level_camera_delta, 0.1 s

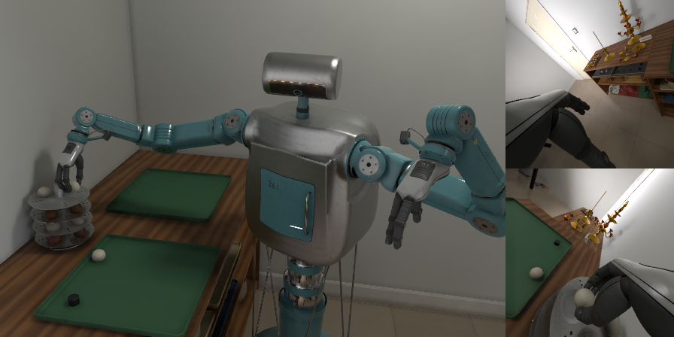R -569 629 1353, -1 100 0, -35 -1 -94, 31, tips 15 23 124, 21 69 125, 4 69 125. L 307 439 778, 0 100 0, 65 0 76, 96, tips 15 12 123, 21 -106 124, 4 -106 125. Base. Camera 841, 1 38 92, 100 -2 0

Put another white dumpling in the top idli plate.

R500521499500500500485t500505499i500497499m500498499 L500500500 B500500500
